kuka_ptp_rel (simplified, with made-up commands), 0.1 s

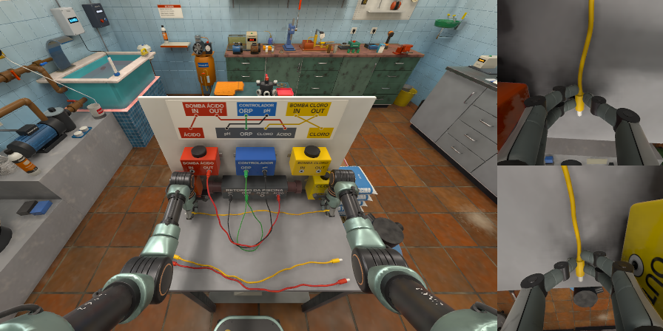R joints 29 12 59 7 -87 -7, 565 -362 17, 2 -7 -100, 100 1 1, 5, tips 0 -13 145, 12 8 146, -12 11 147. L joints 25 1 67 -3 -91 1, 552 259 16, 1 7 -100, -100 -2 -1, 6, tips 0 12 144, 12 -10 145, -12 -12 146. Torso joints 859. Base. Head 0 46. Camera 134 0 762, 70 0 -72, 0 -100 0

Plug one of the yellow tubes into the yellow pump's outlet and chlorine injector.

R: GRIP(0.0)
L: GRIP(0.0)
